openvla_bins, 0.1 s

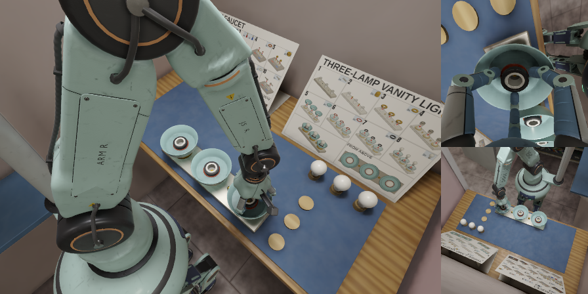R 84 148 677, 3 57 82, -100 -2 6, 56, tips 0 -36 147, 31 18 147, -31 18 147. Base. Camera 743, -4 -57 -82

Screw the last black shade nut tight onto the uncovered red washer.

128 128 128 127 127 127 101 128 128 128 128 128 128 128 128 128 128 128 128
